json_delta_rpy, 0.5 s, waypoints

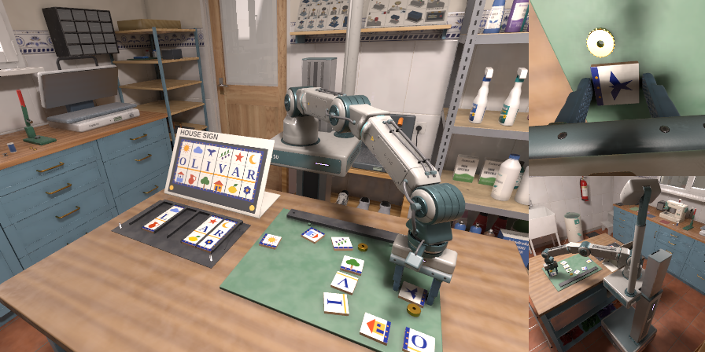R 597 480 22, 0 0 -100, -14 -99 0, 57. Base. Camera 1148 423 531, -79 -44 -43, -47 88 -3

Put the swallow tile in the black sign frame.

{"arm": {"position": {"x": 0.0, "y": 0.2, "z": 0.4}, "rotation": {"roll": 0.3, "pitch": -0.3, "yaw": -0.4}, "grip": 0.35}, "base": {"forward": 0.2, "left": 0.0, "turn_left": 0.0}}
